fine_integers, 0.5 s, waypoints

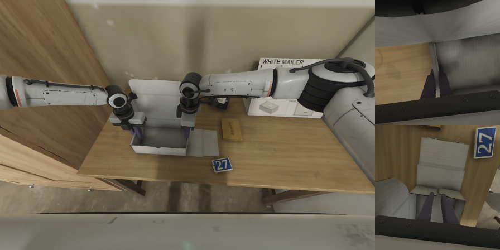R 465 5 75, 1 6 -100, -100 7 -1, 21. L 476 242 25, 1 0 -100, -6 -100 0, 9. Base. Head 0 53. Camera 142 0 558, 61 0 -79, 0 -100 0
46518,458,7480,-21084,22553,590,2138,47558,24198,2484,-31388,1003,-216,891,0,0,0,18,9196

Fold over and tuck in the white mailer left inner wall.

46432,161,5702,-21149,22700,639,2460,47670,24201,3324,-31383,1000,-44,3190,-3,10,5,23,9188
